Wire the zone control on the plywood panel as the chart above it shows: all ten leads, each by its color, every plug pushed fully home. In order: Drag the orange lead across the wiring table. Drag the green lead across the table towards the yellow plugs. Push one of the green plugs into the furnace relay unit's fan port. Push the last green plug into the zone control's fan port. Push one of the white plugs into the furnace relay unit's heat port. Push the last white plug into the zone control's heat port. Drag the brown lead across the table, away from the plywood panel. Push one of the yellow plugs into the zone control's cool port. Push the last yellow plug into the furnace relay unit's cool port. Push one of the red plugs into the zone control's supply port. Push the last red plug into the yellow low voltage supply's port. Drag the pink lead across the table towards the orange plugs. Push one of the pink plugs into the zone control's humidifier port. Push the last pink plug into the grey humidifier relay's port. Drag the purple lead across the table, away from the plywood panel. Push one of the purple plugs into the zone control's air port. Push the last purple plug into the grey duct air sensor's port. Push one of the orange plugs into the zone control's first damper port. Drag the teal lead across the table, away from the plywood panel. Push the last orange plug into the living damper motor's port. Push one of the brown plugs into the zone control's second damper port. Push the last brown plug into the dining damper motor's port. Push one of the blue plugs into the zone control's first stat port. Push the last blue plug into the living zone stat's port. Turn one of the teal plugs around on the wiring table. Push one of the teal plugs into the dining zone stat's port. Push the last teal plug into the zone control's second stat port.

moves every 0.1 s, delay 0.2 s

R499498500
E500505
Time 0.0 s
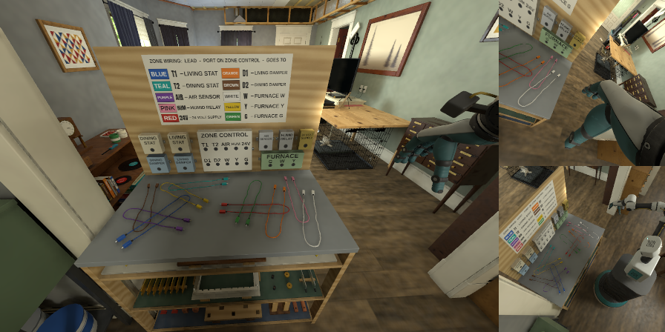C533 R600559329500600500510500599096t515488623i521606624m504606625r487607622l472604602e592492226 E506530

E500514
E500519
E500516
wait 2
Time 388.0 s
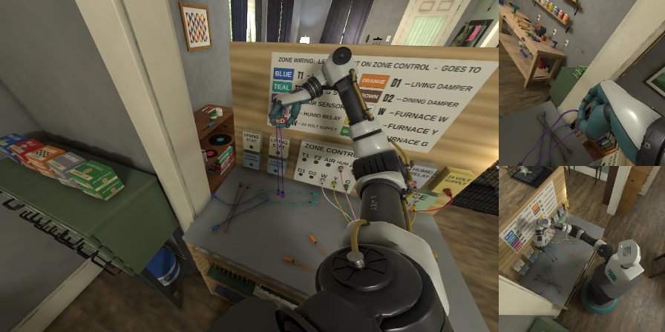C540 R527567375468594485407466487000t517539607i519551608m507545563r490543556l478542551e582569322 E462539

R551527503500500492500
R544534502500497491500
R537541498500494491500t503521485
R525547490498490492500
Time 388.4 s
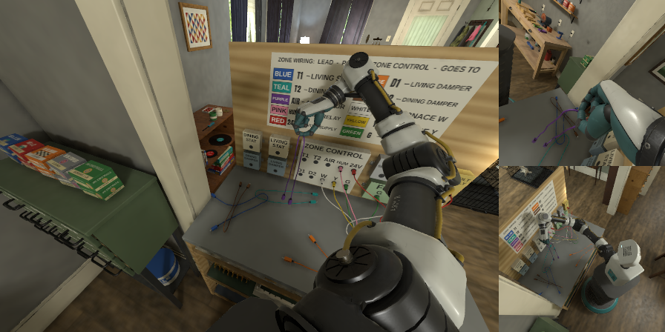C540 R548576376477596485404475488000t517539608i519551608m507545563r490543556l478542551e592560315 E462539

R515549481495487495500
R498547473493485499500
R484544469492485504500
R472541467493486506500
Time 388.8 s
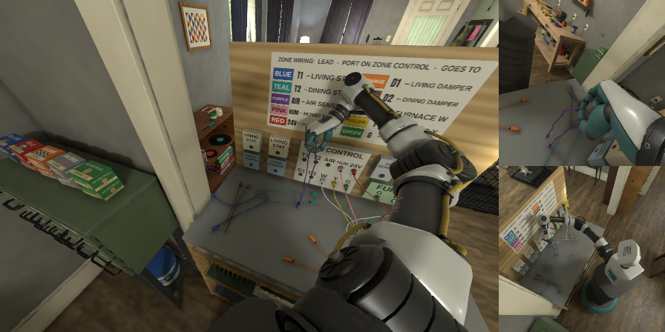C540 R560594373488597481404484477000t517539608i519551608m507545563r490543556l478542551e593559313 E462539

R467540467494488506500
R464539468497491505500
R463538470498494505500
R462538473500497506500
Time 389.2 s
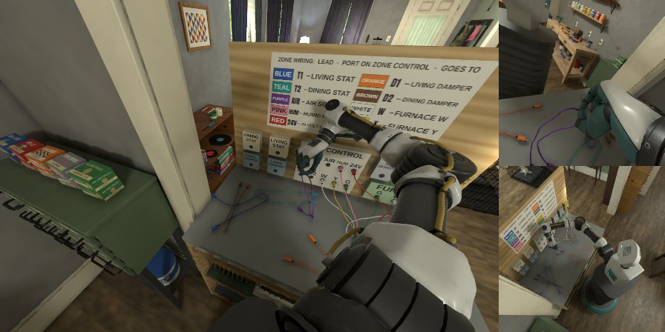C540 R552610362487594469411475462000t518539608i519551608m507545563r490543556l478542551e594561312 E462539

R461538475502499506500
R461539476504501506500
R461539477505501506500
R460540477506502508500
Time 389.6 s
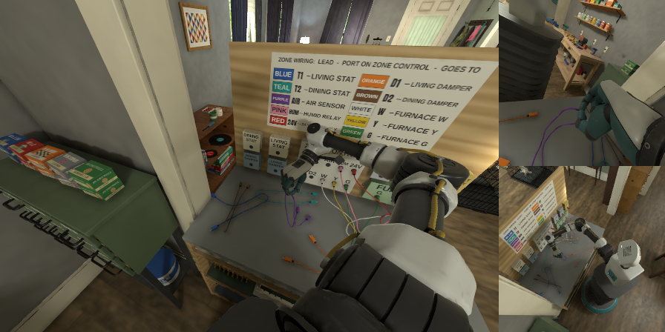C540 R538626351482593467415469457000t518539608i519551608m507545563r490543556l478542551e595566311 E462539

R460539477508503508500
R460539477509504509500
R460539477510504509500
R460538477511505510500
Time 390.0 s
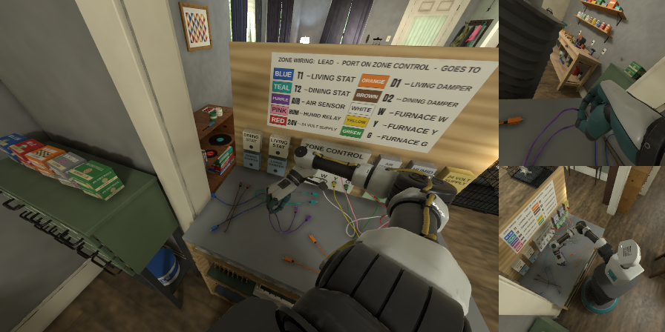C540 R523641343473593475417464456000t518539608i519551608m507545563r490543556l478542551e595577308 E462539

R460538477512506510500
R459536477513508511500
R459535477513509511500
R465530481511508510500
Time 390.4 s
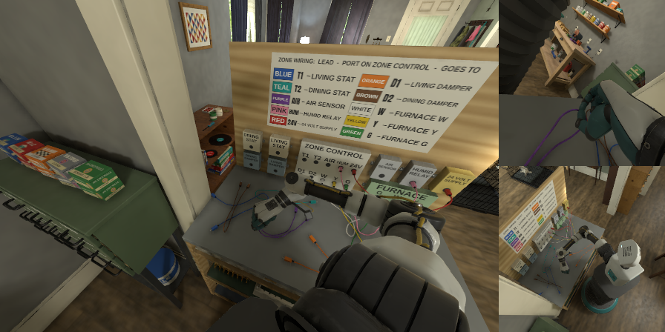C540 R507657335461591489419460456000t518539607i519551608m507545563r490543556l478542551e594594300 E462539

R473526486509507507500
R485522492506505504500
R493519496
R498513498
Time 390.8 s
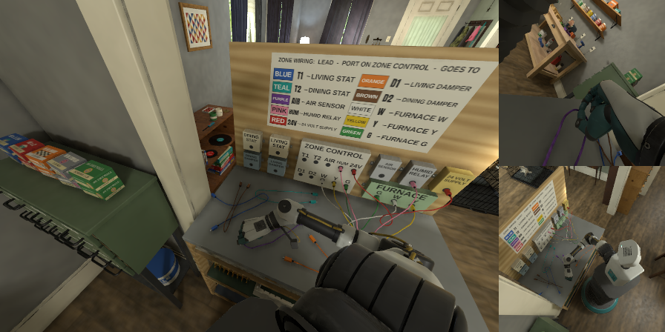C540 R494669329449586507420456458000t518539607i519551608m507545563r490543556l478542551e589612285 E462539

hold
R499500500
hold
hold
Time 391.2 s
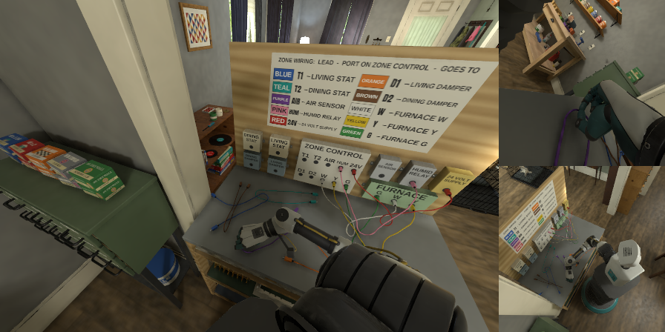C540 R492674328448585510420456459000t518539607i519551608m507545563r490543556l478542551e586617280 E462539

hold
hold
R499499502
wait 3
R498498500t503520486i504483486
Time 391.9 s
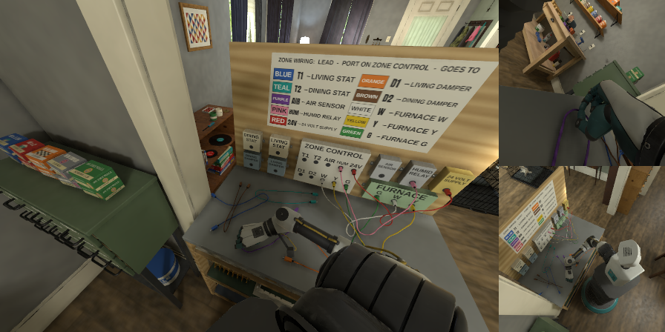C540 R492674329448585510420456459000t518539607i519551608m507545563r490543556l478542551e585617281 E462539

Rt502510494i502493493m500499504r500499502l501499502
Rt500495499i499510498m500498507r500498506l501498506
Rt500486498i498520499m500499509r500498509l501497506
R499496500t499481500i497520500l500499506
R500492500t499487501i498512501m499500505r500500504
R502485499r500500502l500500502
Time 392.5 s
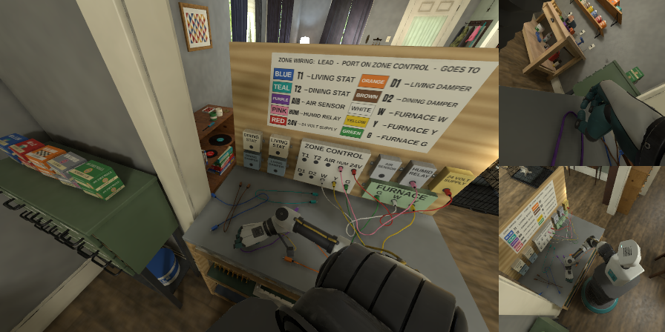C540 R492674329448585510420456459002t518535606i518560607m507543570r490541562l479539556e585618281 E462539

R505478499t500499500i500499500
R508467498i500499500
R509462498
R506471498
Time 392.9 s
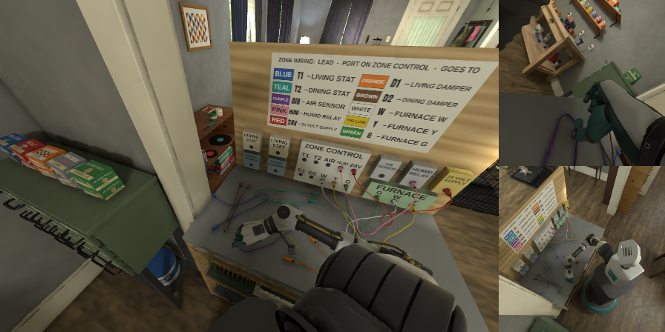C540 R493669329448585510420456459021t517522607i517572608m506543574r490540566l479539559e589613283 E462539

hold
R498497499
R498499499
hold
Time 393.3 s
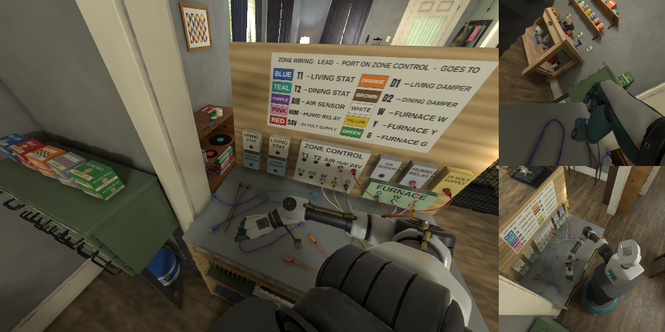C540 R496659328448585510420456459020t517522606i517571608m506543574r490540566l479539559e597596292 E462539

hold
hold
Rt500500501i500501502
Rt501495509i499508511
Rt501484516i498521516
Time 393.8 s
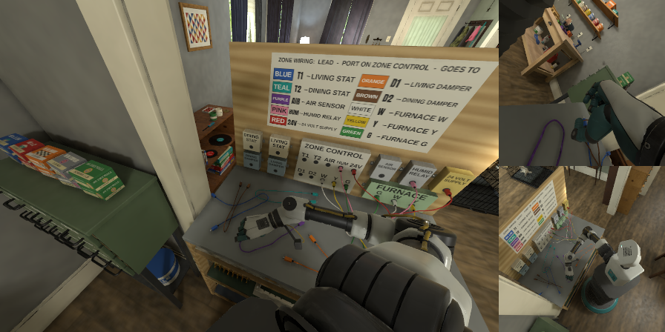C540 R496659328448585510420456459020t517522606i517571608m506543574r490540566l479539559e597596292 E462539

Rt501473515i499527513
Rt497472507i500520505
Rt499484501i501511499
Rt498493499
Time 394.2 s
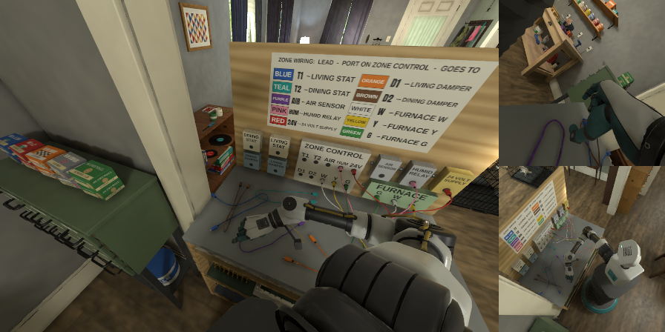C540 R496659328448585510420456459048t518505623i514594625m506543574r490540566l479539559e597596292 E462539

Rt499498499
Ri500503499
hold
Rt500499500
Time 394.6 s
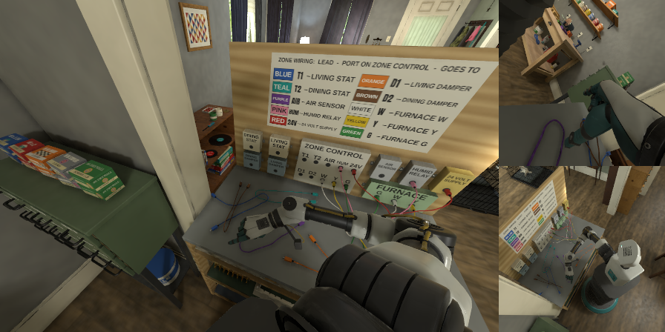C540 R496659328448585510420456459069t515489623i515603625m506543574r490540566l479539559e597596292 E462539

hold
hold
Rt500503501i500499500
R499502504500503498500t500512502i500489502
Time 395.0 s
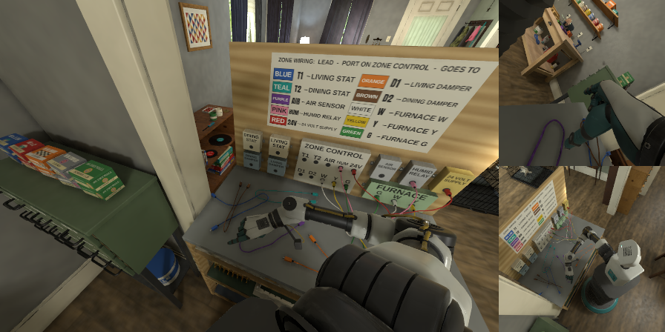C540 R496659328448585510420456459072t515487623i515606624m506543574r490540566l479539559e597596292 E462539

R500505509500505495500t500511501i500488501
R500507514501509492500t500512500i500491500
R501506517501511490500t500510499i500495498
R503505518502513489500t500512500i500492499
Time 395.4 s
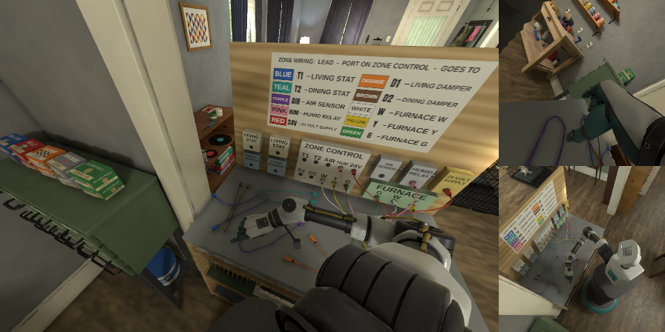C540 R496661330452587512417459462054t515499625i515592627m506543574r490540566l479539559e597598292 E462539

R506504518502514489500t500514500i500489500
R508503517503515489500t500512500i500487500
R510502516503516489500t500510500i500488500
R513501514504517489500t500505500i500493500
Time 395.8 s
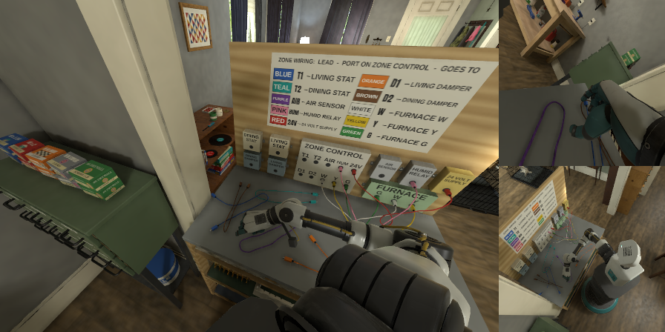C540 R499663338467592520407472477033t515514624i515581626m506543574r490540566l479539559e596602288 E462539

R515500513504518490500t500506499i500492499m500500499r500500499l500500499
R517500511504518490500t500501500i500496500m501500500r500500501l501500500
R518500510504518490500t500503500r500500501
R519500509505518490500t501511498i501489498m500500499r500500499l500500499
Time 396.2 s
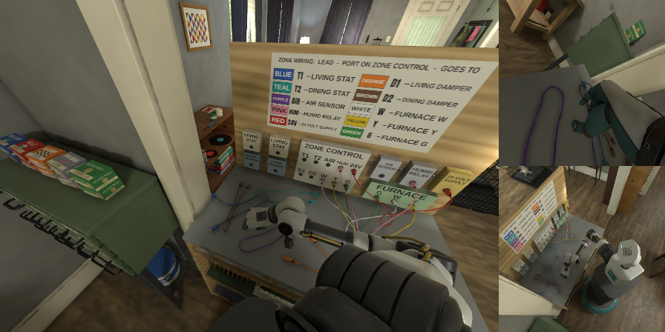C540 R505664344485594529401486497019t515523624i516570625m506543574r490540566l479539559e596605283 E462539

R519500508505518491500t500502500i499500500m500501500r500500499l500500501
R520500507505519492500l500500501
R521499506506519492500m500500501r500500501l500500501
R523498506506519492500
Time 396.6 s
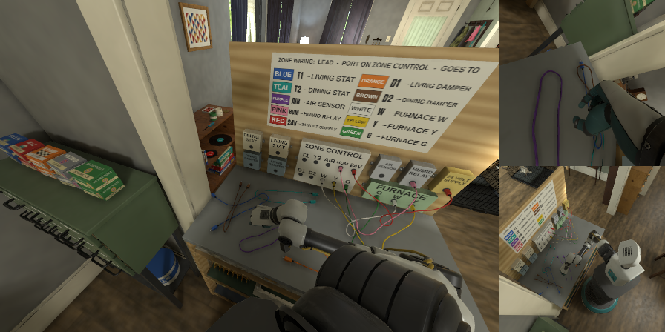C540 R514664347504593536402497520012t516528624i516566625m507544574r490540565l479539559e595609277 E462539

R523497505506519493500
R523498504506519493500
R524498503507519493500
R525497502507519493500
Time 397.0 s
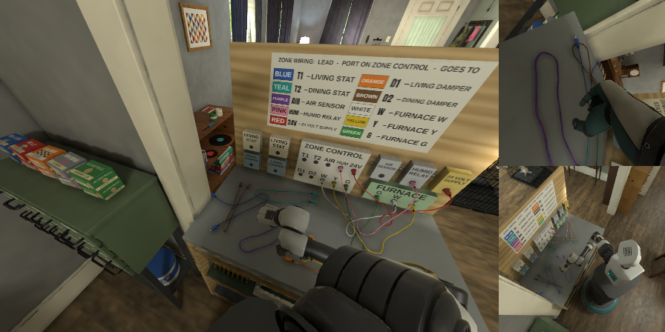C540 R523664350522590539410503544016t515525624i515569625m506543574r490540566l479539560e594612271 E462539

R525497501507519494500
R525497501507518494500
R526497501507518494500
R527496500508518494500
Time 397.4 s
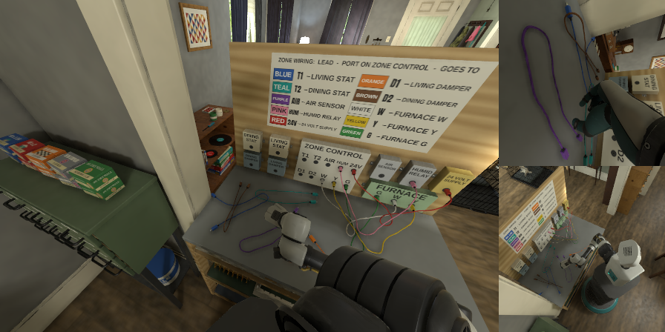C540 R534663350538584539424505565016t515525624i515569625m506543574r490540566l479539560e593615264 E462539

R527497500508518494500
R526501500508517495500
R525505502506514496500
R522511505504509497500
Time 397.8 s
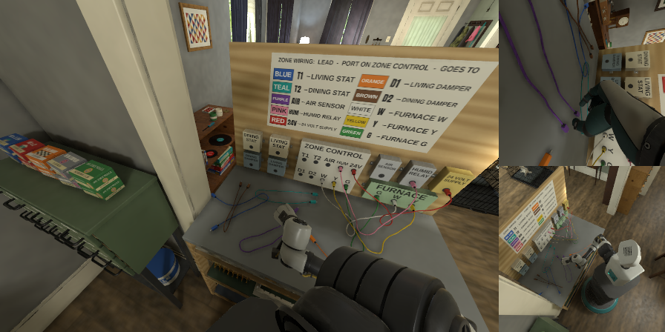C540 R545662350553577536442502581016t515525624i515569625m506543574r490540566l479539560e592616260 E462539

R517513507
R510510505
hold
hold
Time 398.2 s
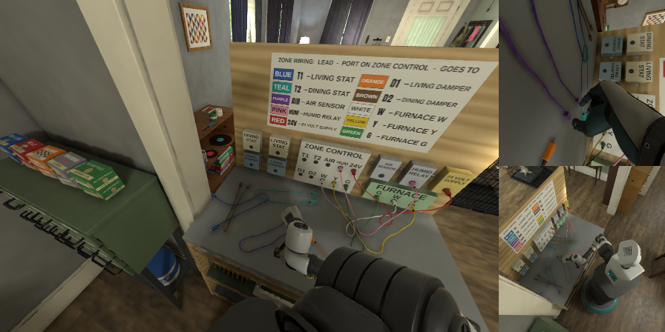C540 R554666352559573533451500587016t515525624i515569625m506543574r490540566l479539560e592616259 E462539

hold
hold
R498499501
hold
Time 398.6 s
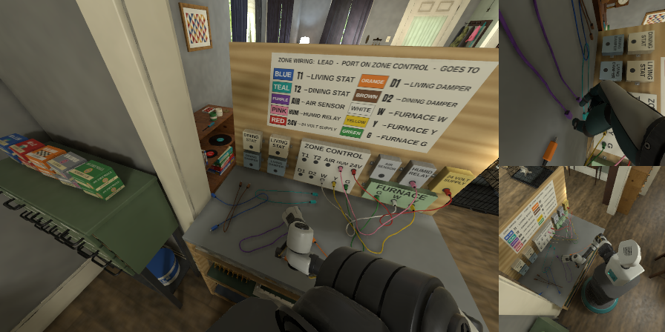C540 R554666352559573533451500587016t515525624i515569625m506543574r490540566l479539560e593615260 E462539

hold
hold
R503503503
R507508505500498499500
R511511507500497499500
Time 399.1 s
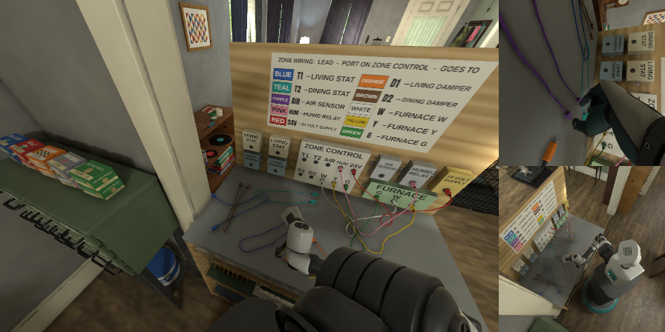C540 R554667352559574533451500587016t515525624i515569625m506543574r490540566l479539560e593615260 E462539

R511511507
R509512506500498500500
R506512505
R502510503
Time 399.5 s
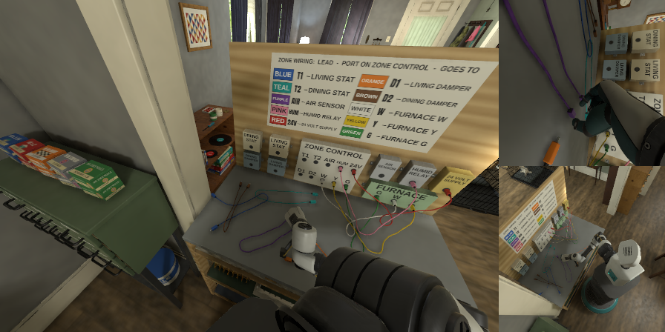C540 R559671355559573535448500586016t515525624i515569625m506543574r490540566l479539560e595612262 E462539

R500507502
R499505500
R500502500
R500501500
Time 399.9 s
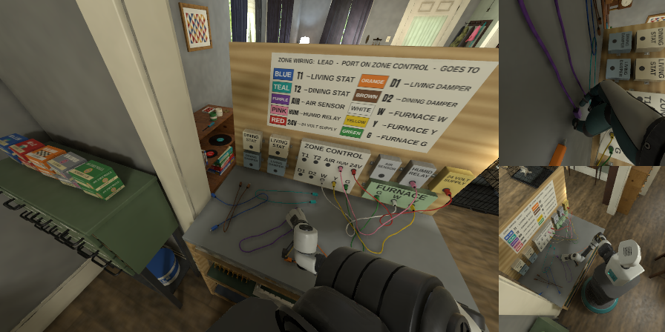C540 R560675356558573536448500585016t515525624i515569625m506543574r490540566l479539560e594613262 E462539

Rt501499500
hold
Rt501499501i501500500
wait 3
Rt502499500
hold
Rt501506500i500496500
hold
Ri500495500
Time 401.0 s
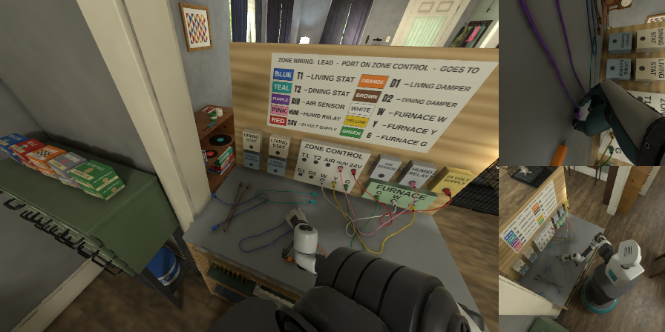C540 R560675356558573536448500585017t514524625i515569625m506543574r490540566l479539560e594614262 E462539

Rt501506500i500494500
Rt501506500i501494500
Rt501506500i501493500
Rt501506499i501491499
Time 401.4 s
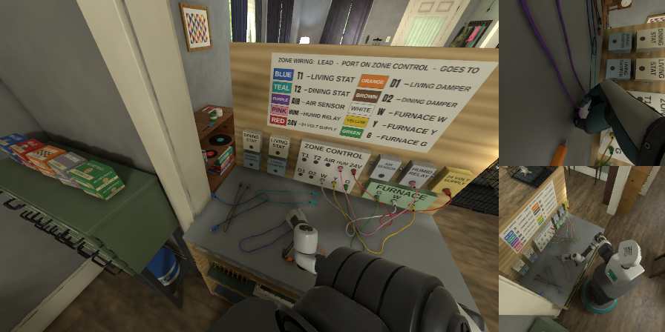C540 R560675356558573536447500585010t514530625i515567626m507543574r490540566l479539560e594613262 E462539

Rt501506499i501490499
Rt500505500i501490499
Rt500502499i501492498
Rt501510496i502485495m500500498r500500498l500501498
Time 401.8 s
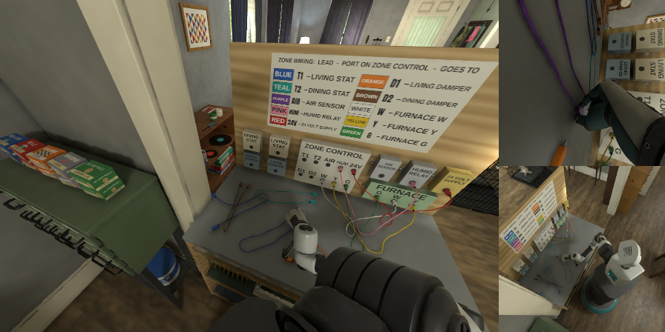C540 R560675356558573536447499585001t515537624i515563627m506543574r490540566l479539560e594613262 E462539

Rt502517493i504479492m500500497r500500497l501500497
R499497499t502519492i504477491m500500497r500500497l501500497
R498489498t502519493i504477491m500500497r500500497l501501497
R494478497m500500497r500500497l501500497
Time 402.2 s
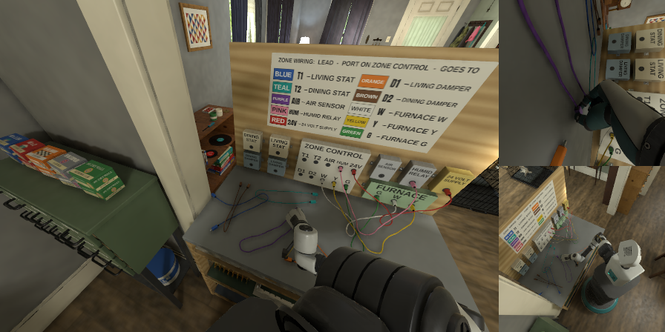C540 R560675356558573536447499585000t515538624i515561626m507543573r490540564l479539558e594613262 E462539

R488469494t502514495i503483494m500500497r500500497l500500498
R478463497500498499500t501509497i502489496m500500497r500500497l500500498
R469460504498495498500m500500497r500501497l500500498
R464460512497493497500m500500497l500501498
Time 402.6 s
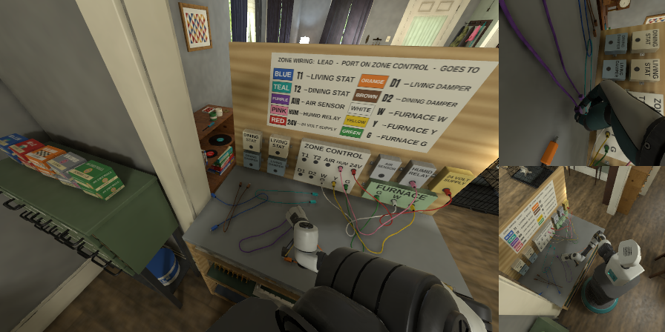C540 R558669355558573536447500585000t515538624i515560626m507544569r490540561l479539555e597609264 E462539

R466465517496491496500m500500497r500501498l500501498
R475475515497493497500
R486487509m500501498r499501499l500501499
Rt502511497i502488497r499501499
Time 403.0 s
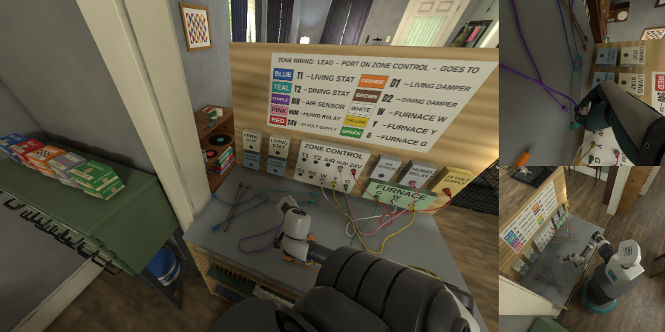C540 R547655358557572538441504581000t515537624i516560626m507544565r490541558l479540552e594612270 E462539

R499499499500499500500t502510497i502489497
Rr500501499
Rt501510497
Rm500500499
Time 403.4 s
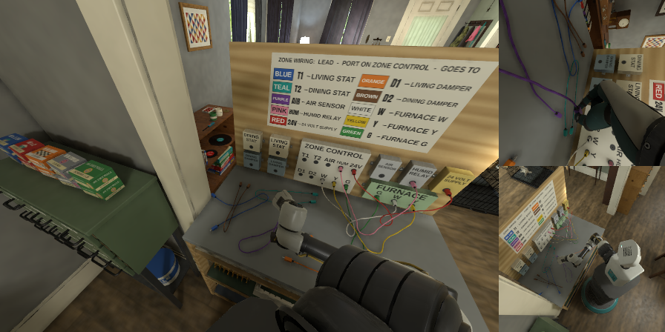C540 R544652360557572539438506578000t515537624i516560626m507545563r490542556l478541551e592614272 E462539

hold
hold
R498499500
R497499500
hold
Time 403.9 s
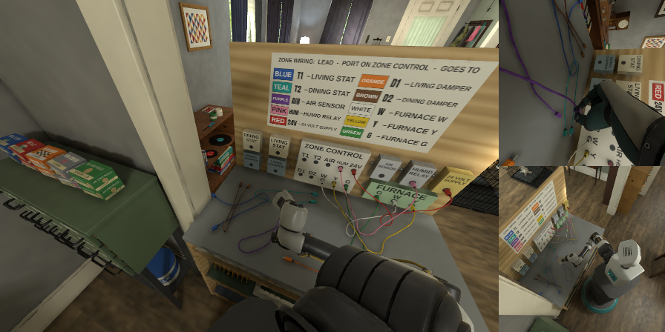C540 R544651360556572540437506578000t515537624i516560626m507545562r490542556l478541551e593613272 E462539

hold
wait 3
B498498496
B492494486
B483488472
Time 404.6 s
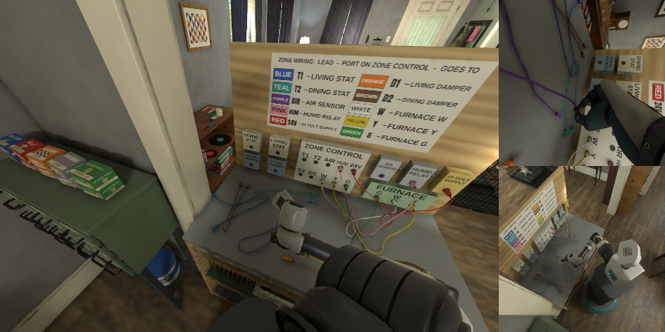C540 R544651360556572540438506578000t515537624i516560626m507545562r490542556l478541551e593613272 E462539

B475483460
B472480455
B473481457
B478485464
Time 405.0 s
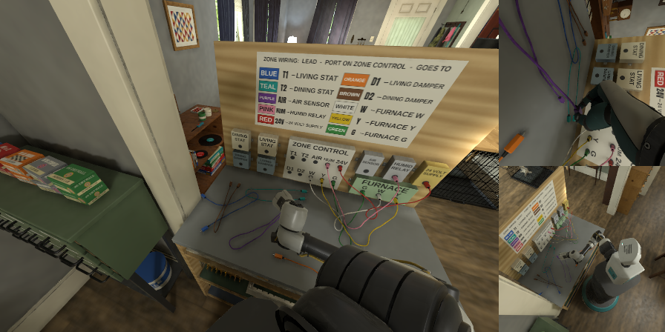C540 R545652360557572539438507578000t515537624i516560626m507545562r490542556l478541551e595613271 E462539

Rt502510497r500501500 B487491478
hold
hold
hold
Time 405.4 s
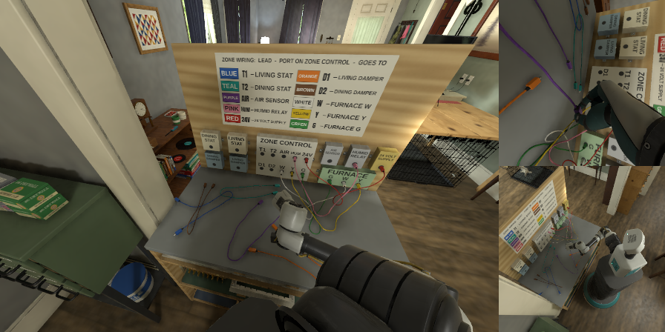C540 R542651361556573540437506578000t515537624i516560626m507545562r490543556l478541551e589614273 E462539

hold
hold
hold
hold
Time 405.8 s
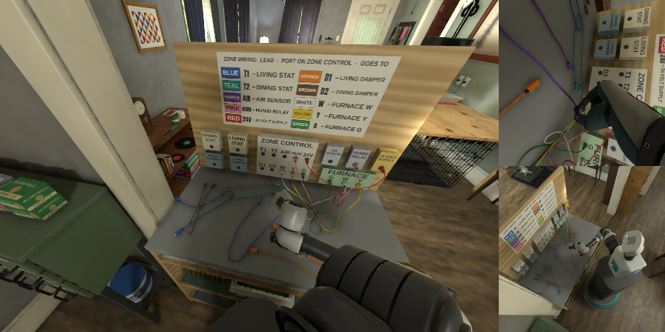C540 R544651360557572540438506578001t516537624i516560626m507545562r490543556l478541551e593614272 E462539

hold
hold
hold
hold
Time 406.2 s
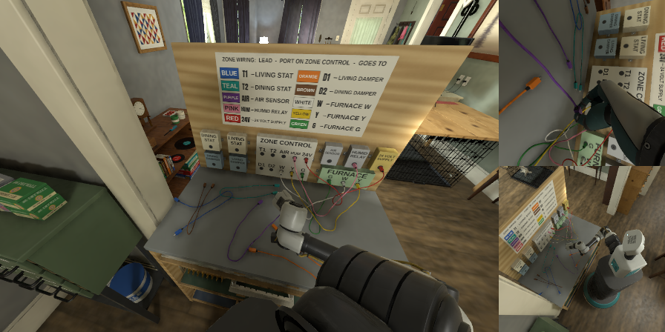C540 R543651360556572540437506578001t516537624i516560626m507545562r490543556l478541551e592613272 E462539

hold
hold
hold
hold
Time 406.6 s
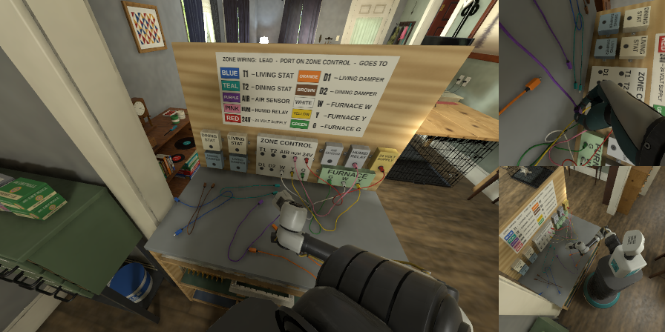C540 R544651360556572540438506578001t516537624i516560626m507545562r490543556l478541551e593613272 E462539

hold
R492490511498497499500
R485480523496494498500
R480469536495491497500t502511496i501488496
R479465543493489497500t502510497i501489497
R482462546493488497500
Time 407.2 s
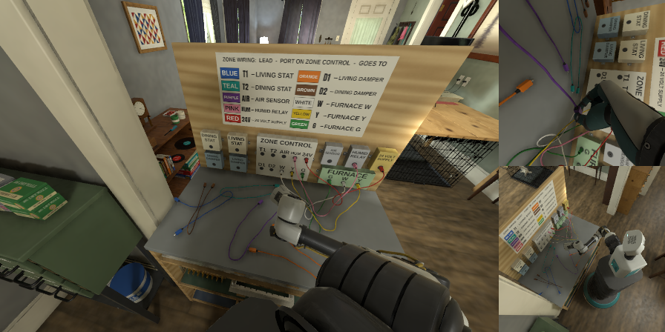C540 R541647366556573540434509574001t516537624i516560626m507545562r490543556l478541551e591613277 E462539

R487461546493487497500t501512496i502487496
R492461546494484497500t501514495i502485494
R497462547495482497500t501516494i503483493
R501467544497480498500t501518493i503481493
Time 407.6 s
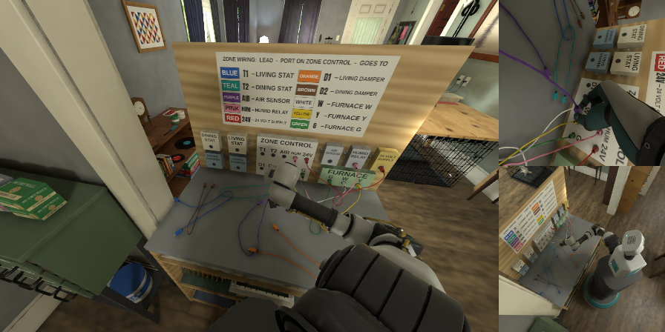C540 R535634383552574542424519562000t516537624i515560626m507545562r490543556l478541551e588607295 E462539

R503473540499480499500t502520492i504480492
R507480535502479499500t502520492i504479492
R510490530503480498500
R516505525504483497500i502478491
